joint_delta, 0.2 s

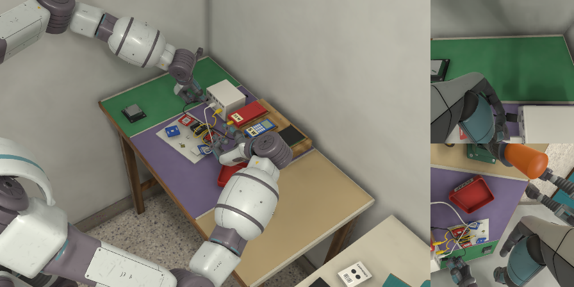R joints 46 28 -30 88 -82 89 -21, 678 -27 212, 21 97 -6, -65 10 -75, 12, tips 21 35 153, 23 81 155, 9 54 93. L joints 92 40 -112 79 -108 62 -11, 805 285 46, 46 -37 -81, 30 -79 53, 0, tips 25 -48 134, 28 -64 136, 9 -56 78. Torso joints 551. Base. Camera 87 -815 1234, 40 55 -74, 82 -58 1

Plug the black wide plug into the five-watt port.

R500500500500500500500501t500500500i500500500m500500500 L500501500498501499498501t501487493i502512492m500501500 B500500500
